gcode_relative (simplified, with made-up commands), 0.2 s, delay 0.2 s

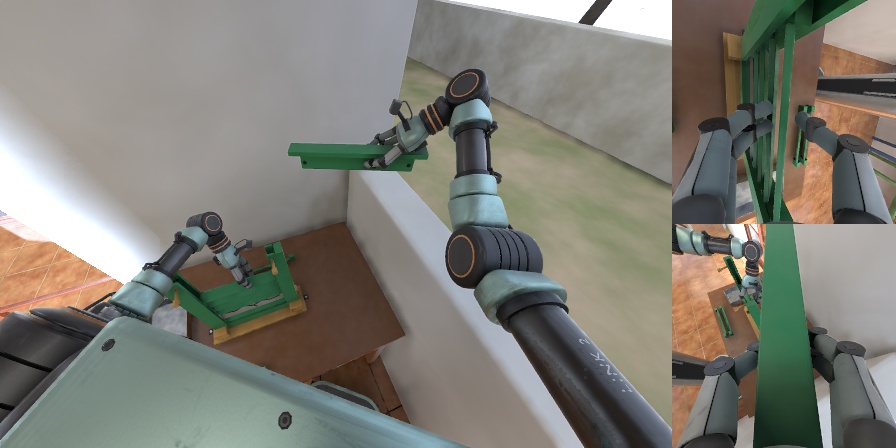R 620 88 648, -15 73 -66, 98 21 1, 14, tips 0 -15 145, 12 16 146, -12 16 146. L 367 409 274, -20 -43 -88, -69 -57 43, 24, tips 0 21 146, 12 -20 146, -12 -20 147. Base. Head 17 50. Camera 129 25 979, 61 19 -77, 29 -96 0

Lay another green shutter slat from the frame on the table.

T1 G91 G1 X-0.3 Y-0.1 Z0.2 A0.0 B0.0 C0.0 S0.0
T2 G91 G1 X-0.3 Y-0.1 Z0.2 A0.0 B0.0 C0.0 S10.6
T2 M100 (thumb) 0.0 -2.5 0.1
T2 M100 (index) 0.0 2.0 0.0
T2 M100 (middle) 0.0 1.9 0.0
